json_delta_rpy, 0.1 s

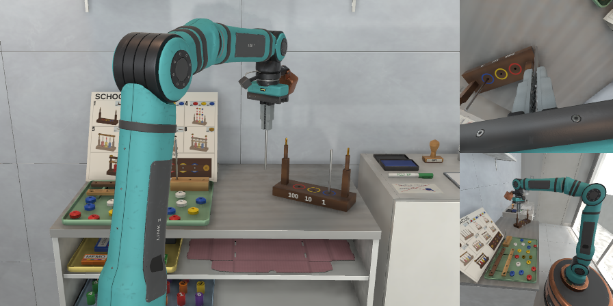R 727 -117 220, 0 1 -100, 39 92 0, 5. Camera -659 -412 599, 91 27 -31, 28 -96 0

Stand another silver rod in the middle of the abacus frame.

{"arm": {"position": {"x": 1.8, "y": -22.3, "z": -2.5}, "rotation": {"roll": 0.0, "pitch": -0.1, "yaw": 1.0}, "grip": 0.00}}
